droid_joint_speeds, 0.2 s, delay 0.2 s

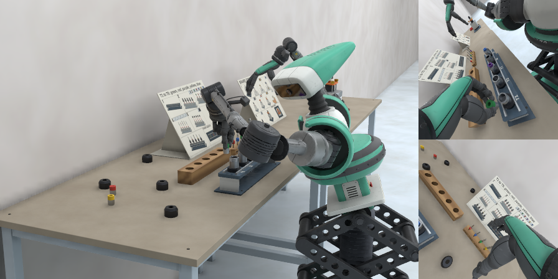R joints 146 101 -70 117 -77 107 -166, 358 -421 1063, 0 0 -100, 99 10 0, 96, tips 15 -12 123, 21 106 124, 4 106 125, -13 107 122, -28 104 102. L joints 132 57 -88 115 133 -73 -36, 424 86 964, -1 -1 -100, 11 99 -1, 12, tips 16 -31 125, 24 -57 125, 6 -59 126, -10 -41 57, -22 -41 51. Torso joints 103. Base. Camera 86 2038 1473, 19 -95 -24, -98 -20 0

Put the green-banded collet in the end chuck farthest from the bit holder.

[0.00, 0.02, -0.01, 0.01, 0.00, -0.01, -0.01, 0.00, 0.000, 0.000, 0.000, 0.000, 0.000, 0.000, 0.000, 0.000, 0.000, 0.000, 0.000, 0.000, 0.000, 0.000, 0.000, -0.01, -0.03, -0.05, 0.03, 0.04, 0.01, -0.11, 0.99, 0.000, 0.000, 0.000, 0.000, 0.000, 0.000, 0.000, 0.000, 0.000, 0.000, 0.000, 0.000, 0.000, 0.000, 0.000, 0.003, 0.000, 0.000, 0.00]
